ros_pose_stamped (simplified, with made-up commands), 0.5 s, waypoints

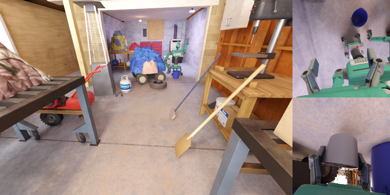R 293 -400 138, 57 -30 -77, 48 88 0, 80. L 438 180 1139, 0 0 -100, 0 -100 0, 116. Base. Camera 4843 -1834 1344, -90 11 -43, 13 99 -2
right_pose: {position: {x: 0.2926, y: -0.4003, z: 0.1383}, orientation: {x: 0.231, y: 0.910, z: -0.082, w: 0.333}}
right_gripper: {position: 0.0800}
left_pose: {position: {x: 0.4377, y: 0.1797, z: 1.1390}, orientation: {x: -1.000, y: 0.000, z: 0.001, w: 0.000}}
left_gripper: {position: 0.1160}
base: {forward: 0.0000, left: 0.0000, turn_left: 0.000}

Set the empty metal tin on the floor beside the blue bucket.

right_pose: {position: {x: 0.2745, y: -0.3993, z: 0.0458}, orientation: {x: 0.258, y: 0.904, z: -0.089, w: 0.330}}
right_gripper: {position: 0.0705}
left_pose: {position: {x: 0.4377, y: 0.1798, z: 1.1389}, orientation: {x: -1.000, y: 0.000, z: 0.001, w: 0.000}}
base: {forward: 0.0000, left: 0.0001, turn_left: 0.000}
